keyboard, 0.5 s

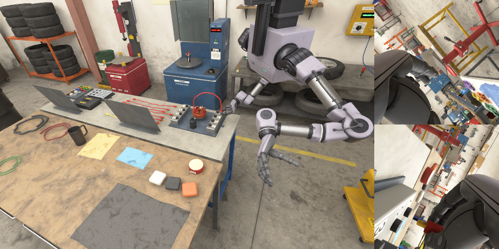R 202 893 1276, -97 24 -8, 8 2 -100, 11, tips 15 33 124, 22 59 126, 5 59 125, -12 43 56, -28 41 51. L 287 574 431, 48 18 -86, 85 -30 42, 96, tips 15 12 123, 26 -105 124, 5 -106 125, -16 -106 122, -40 -102 103. Base. Camera 1019, -5 61 79, 100 8 0

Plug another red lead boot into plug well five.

R> a57 f7 s15 k4 e10 x10
